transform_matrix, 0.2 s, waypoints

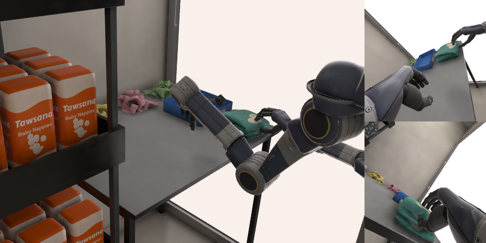R 551 -278 864, 85 3 -53, 53 2 85, 31, tips 15 24 125, 21 70 125, 4 70 125, -12 71 121, -28 73 109. L 596 62 960, 15 -21 -97, -56 79 -26, 31, tips 15 -24 125, 21 -70 126, 4 -70 125, -12 -71 122, -28 -73 109. Base. Camera -228 987 1560, 62 -65 -44, -70 -71 6
right matrix: -0.035 0.531 0.847 0.551 0.999 0.023 0.027 -0.278 -0.005 0.847 -0.531 0.864; gripper: 0.031; thumb: 0.015 0.024 0.125; index: 0.021 0.070 0.125; middle: 0.004 0.070 0.125; ring: -0.012 0.071 0.121; little: -0.028 0.073 0.109
left matrix: -0.813 -0.564 0.145 0.596 -0.583 0.785 -0.210 0.062 0.004 -0.255 -0.967 0.960; gripper: 0.031; thumb: 0.015 -0.024 0.125; index: 0.021 -0.070 0.126; middle: 0.004 -0.070 0.125; ring: -0.012 -0.071 0.122; little: -0.028 -0.073 0.109
base: 0.000 0.000 0.000

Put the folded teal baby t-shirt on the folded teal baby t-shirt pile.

right matrix: -0.035 0.542 0.839 0.537 0.999 0.023 0.027 -0.278 -0.005 0.840 -0.543 0.866; thumb: 0.015 0.023 0.125; little: -0.027 0.073 0.109
left matrix: -0.813 -0.564 0.145 0.596 -0.583 0.785 -0.209 0.062 0.004 -0.255 -0.967 0.960; thumb: 0.015 -0.025 0.125
